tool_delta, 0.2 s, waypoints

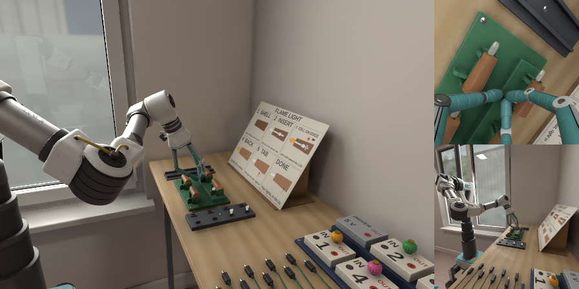R -59 440 930, 39 91 16, 83 -42 36, 3, tips 0 -13 200, 6 2 199, -5 2 199. Base. Camera 492, 0 33 95, 100 0 0

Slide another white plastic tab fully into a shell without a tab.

R500500500500499503497t500500500i496499499m504499499 B500500500
